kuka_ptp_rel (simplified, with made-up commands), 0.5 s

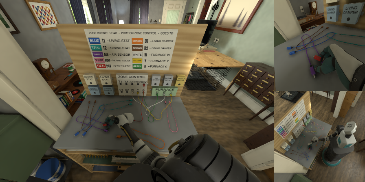R joints 10 0 89 36 -54 15, 530 -104 864, 10 70 -71, 99 -15 0, 17, tips 15 24 125, 15 69 125, 7 44 74, -10 41 66, -21 39 60. Torso joints 440. Base. Head -38 39. Camera 59 -55 1554, 61 -47 -63, -61 -79 0

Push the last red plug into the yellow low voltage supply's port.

PTP_REL {A1 1.09, A2 -0.08, A3 -0.36, A4 -0.38, A5 -0.59, A6 0.52}
GRIP(17.5)
